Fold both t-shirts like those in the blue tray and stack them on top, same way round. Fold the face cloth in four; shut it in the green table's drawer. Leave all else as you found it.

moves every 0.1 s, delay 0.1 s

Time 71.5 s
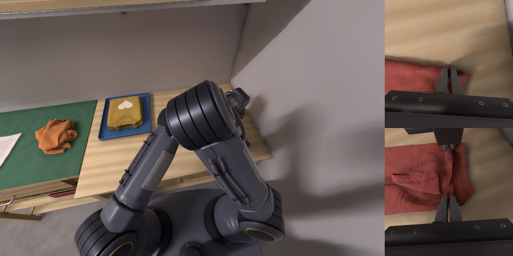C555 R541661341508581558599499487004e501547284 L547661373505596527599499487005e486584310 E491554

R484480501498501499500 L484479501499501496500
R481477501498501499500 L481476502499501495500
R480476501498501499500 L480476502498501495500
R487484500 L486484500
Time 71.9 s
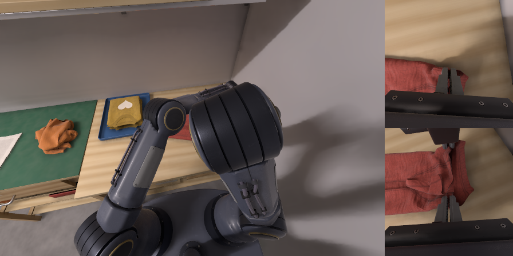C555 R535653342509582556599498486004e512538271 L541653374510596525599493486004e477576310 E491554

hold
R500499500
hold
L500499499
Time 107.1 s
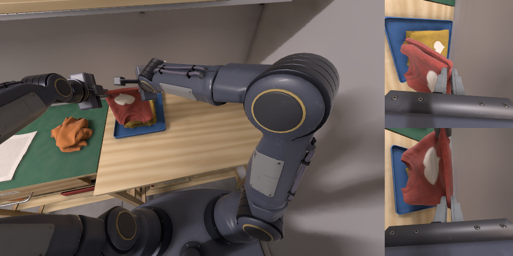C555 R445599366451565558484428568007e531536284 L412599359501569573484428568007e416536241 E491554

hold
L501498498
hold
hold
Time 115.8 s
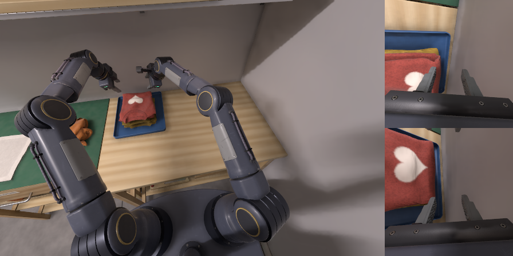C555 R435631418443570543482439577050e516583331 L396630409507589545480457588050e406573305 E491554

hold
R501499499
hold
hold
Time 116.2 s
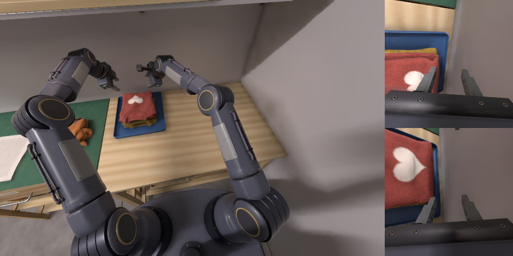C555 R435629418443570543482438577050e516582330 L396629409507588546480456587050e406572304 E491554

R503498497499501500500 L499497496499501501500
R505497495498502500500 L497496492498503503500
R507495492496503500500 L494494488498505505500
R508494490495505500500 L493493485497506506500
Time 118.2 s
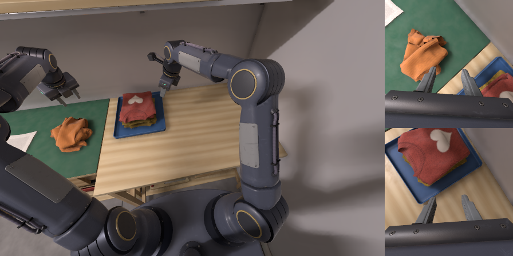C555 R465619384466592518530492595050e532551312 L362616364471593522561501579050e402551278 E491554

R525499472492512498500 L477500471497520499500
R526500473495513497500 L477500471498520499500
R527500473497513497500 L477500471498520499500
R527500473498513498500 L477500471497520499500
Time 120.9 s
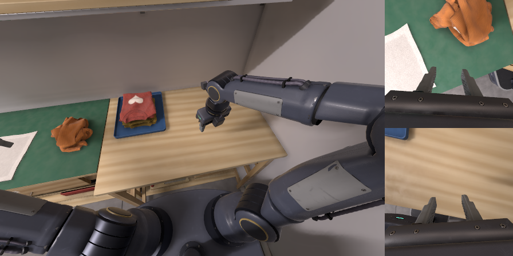C555 R514622334492598515588500547050e565534270 L318624317506598520596500471050e378566258 E492554

E598474
E621468
E626467
E611471
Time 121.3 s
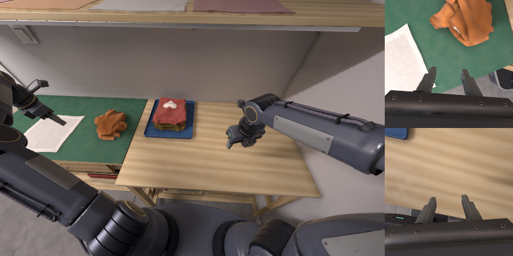C550 R547624322497598517599500516050e575536245 L356626369512598517581500442050e393568294 E511549

E580479
hold
hold
hold
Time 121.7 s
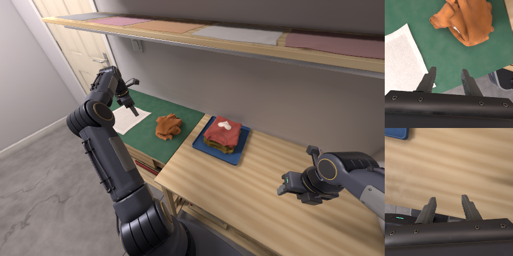C544 R579626295504598517597500477050e575538213 L421628412518598511553500415050e427571328 E533543

hold
hold
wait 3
L502498498 B499501500
L504498498 B498503500
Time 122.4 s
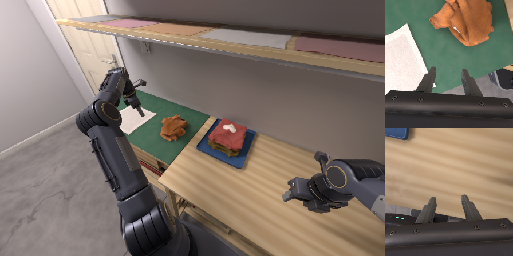C544 R581626293504598517597500475050e575538211 L425629413518598510551500414050e429571330 E534543

L505499499 B497504500
L506499499 B497505500
L508499499 B496506500
L509498499 B495507500
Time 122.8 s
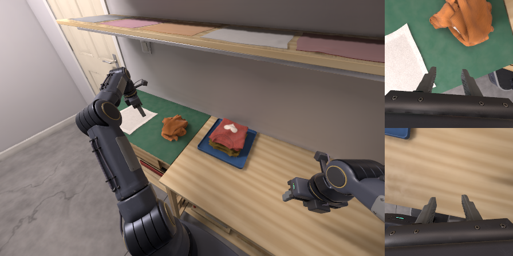C544 R581626293504598517597500475050e575538211 L427629413518598510551500414050e430570330 E534543

L510499499 B494508500
L511499499 B493509500
L513499499 B492510500
L514499499 B492511500
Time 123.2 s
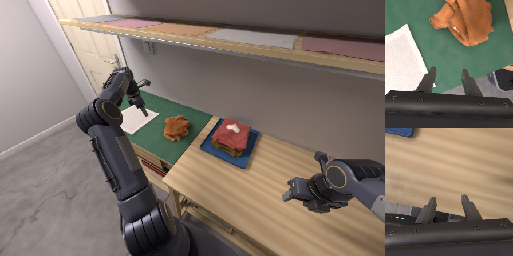C544 R581626293504598517597500475050e575538211 L431628413518598511551500414050e431569329 E534543

L515498499 B492512500
L516498500 B491513500
L516499499 B490513500
L518498499 B490514500
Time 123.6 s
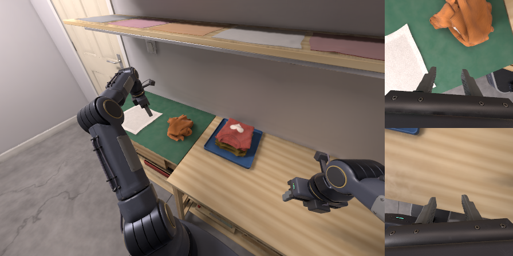C544 R581626293504598517597500475050e575538211 L437629414518598510551500414050e433567329 E534543

L517499499 B490514500
L519499500 B490515500
L517499499 B490514500
L518498499 B490515500
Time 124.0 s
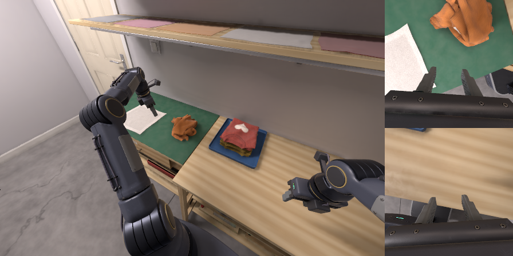C544 R581626293504598517597500475050e575538211 L444629414518598510551500414050e435566329 E534543

L517499499 B490514500
L518499499 B490514500
L517499499 B490513500
L517498499e502500501 B490514500
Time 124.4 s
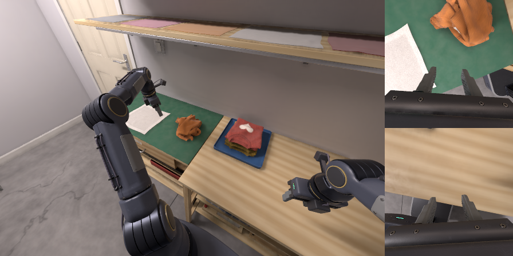C544 R581626293504598517597500475050e575538211 L451629414518598510551500414050e437565330 E534543

L515498499e502501502 B491513500
L515499499 B491512500
L515499499 B492511500
L513499499 B493510500
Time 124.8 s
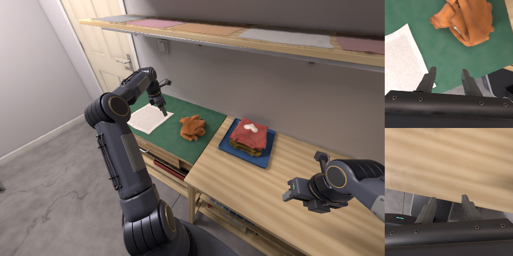C544 R581626293504598517597500475050e575538211 L458628414518598510551500414050e438565330 E534543

L511499499 B493510500
L510499499 B494509500
L509498499 B495507500
L508499499 B496506500
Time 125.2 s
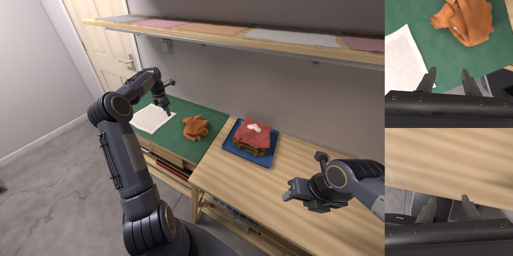C544 R581626293504598517597500475050e575538211 L462628414518598510550500414050e440564331 E534543

L507499499 B496505500
L504498499 B497504500
L502499499
L502499498
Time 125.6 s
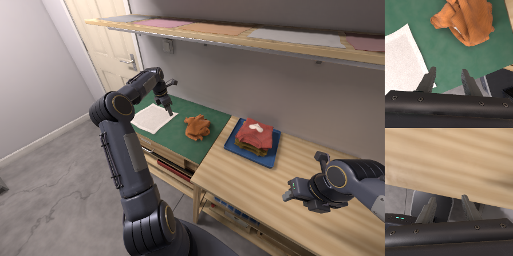C544 R581626293504598517597500475050e575538211 L465628414518598511551500414050e441564331 E534543

L502499497 B500501500
hold
L501499497 B500502499
L502499496 B500503500
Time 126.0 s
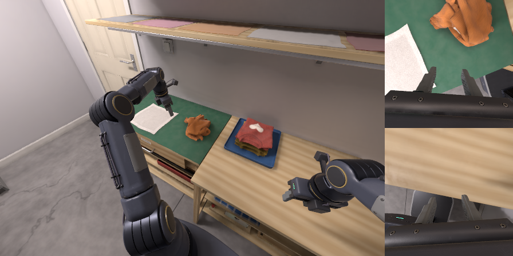C544 R581626293504598517597500475050e575538211 L465628414518598511551500414050e441564331 E534543

L503499496 B500504500
L503499497 B500504500
L505499496 B500505500
L506498495 B500506500
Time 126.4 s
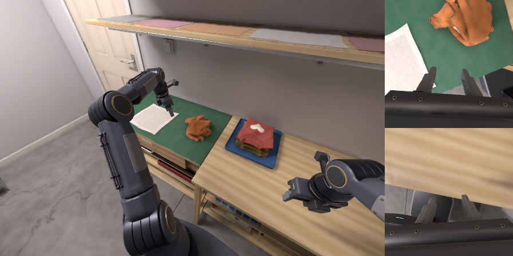C544 R581626293504598517597500475050e575538211 L466628413518598511551500414050e441563330 E534543

L505499495 B500507500
L506499495 B500507500
L507499494 B500508500
L508499493 B500509500
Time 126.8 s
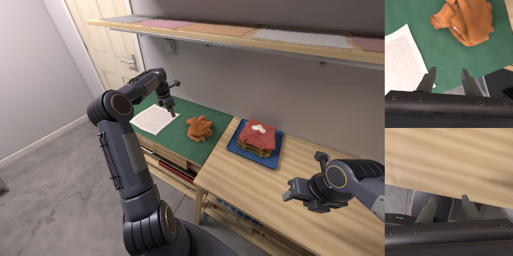C544 R581626293504598517597500475050e575538211 L469628412518598511551500414050e441562329 E534543

L508498493 B500510500
L508499493 B500511500
L509499493 B500511500
L510499492 B500512500
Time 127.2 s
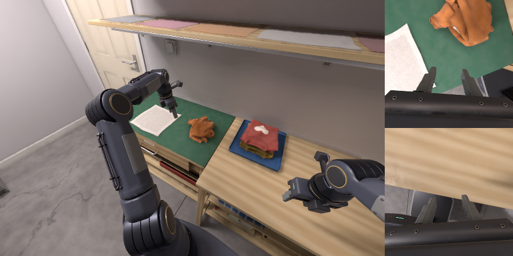C544 R581626293504598517597500475050e575538211 L472628409518598511551500414050e442560328 E534543

L511498492 B500512500
L510499492 B500513500
L511499491 B500514500
L512499491 B500514500
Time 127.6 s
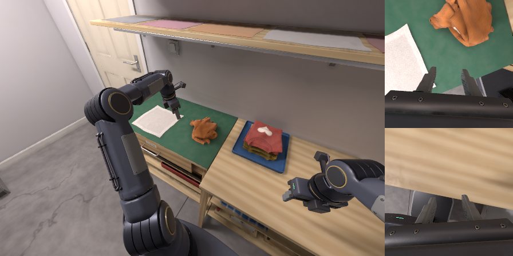C544 R581626293504598517597500475050e575538211 L476628407518598511551500414050e443559326 E534543

L513499491 B500515500
L512499490 B500515500
L513498490 B500516500
L513499490 B500516500
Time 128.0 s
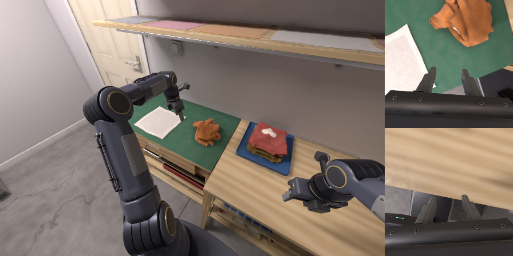C544 R581626293504598517597500475050e574538211 L481628404518598511551500414050e443557325 E534543

L514499489 B500517500
L513499489 B500517500
L514499489 B500517500
L515499489 B500518500
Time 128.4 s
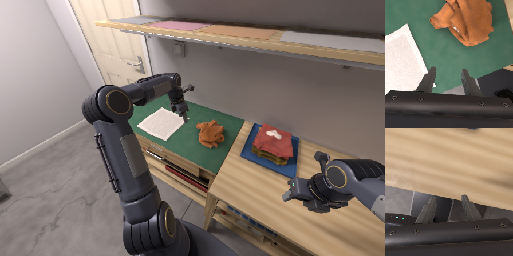C544 R581626293504598517597500475050e575538211 L487628399518598511551500414050e445555323 E534543

L514499489 B500518500
L514499489 B500518500
L514499489 B500518500
L515499489 B500518500
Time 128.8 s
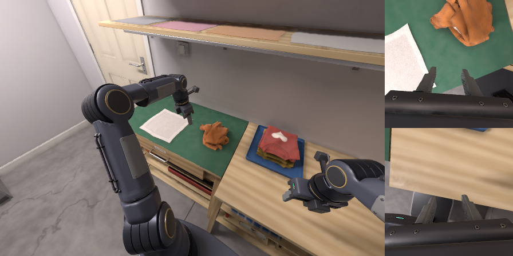C544 R581626293504598517597500475050e575538211 L493628395518598511551500414050e446554321 E534543

L515499489 B500518500
L515499488 B500518500
L515499488 B500518500
L515499488 B500519500
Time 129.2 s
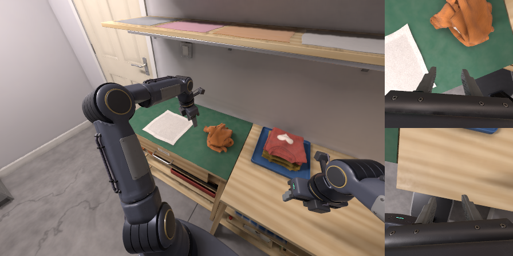C544 R581626293504598517597500475050e575538211 L499628391518598511551500414050e448552320 E534543

L515499489 B500519500
L515499489 B500518500
L515499489e501500501 B500518500
L515499489 B500518500
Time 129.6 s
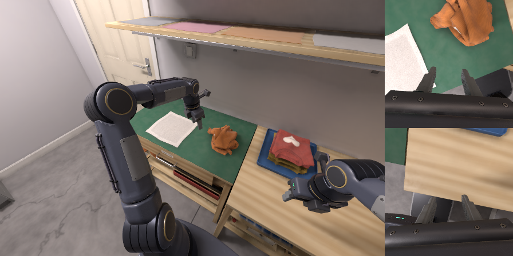C544 R581626293504598517597500475050e575538211 L505628387518598511551500414050e449551319 E534543

L514499489 B500518500
L514499489 B500518500
L515499488 B500518500
L513499490 B500517500
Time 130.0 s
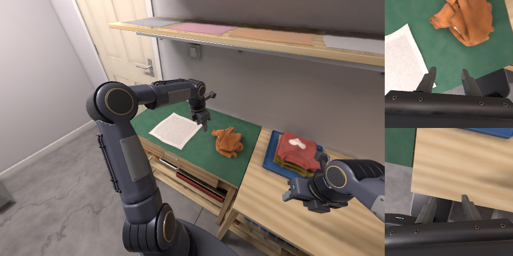C544 R581626293504598517597500475050e575538211 L511628383518598511551500414050e450551320 E534543

L513499490 B500516500
L513499490 B500516500
L513499490 B500516500
L512499490 B500516500
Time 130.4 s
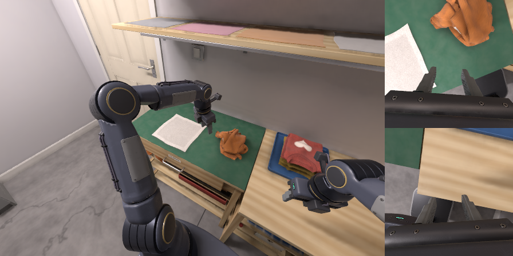C544 R581626293504598517597500475050e575538211 L517628379518598511551500414050e452551320 E534543

L512499490 B500515500
L512499491 B500514500
L511499492 B500514500
L510500492 B500513500
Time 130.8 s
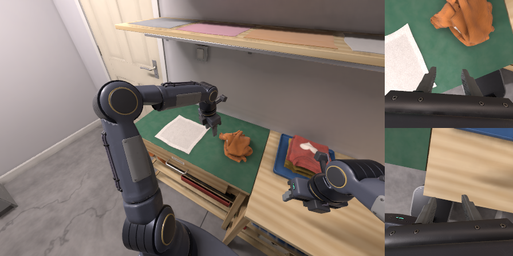C544 R581626293504598517597500475050e575538211 L522628375518598511551500414050e454550320 E534543

L510500492 B500513500
L510500492 B500512500
L510499492 B500512500
L508499493 B500510500
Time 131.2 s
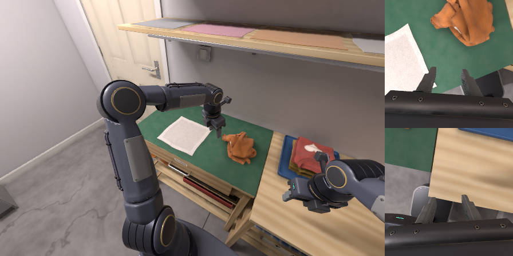C544 R581626293504598517597500475050e575538211 L526628373518598511551500414050e455550320 E534543

L508499493 B500510500
L507499494 B500509500
L506499495 B500509500
L506499495 B500508500
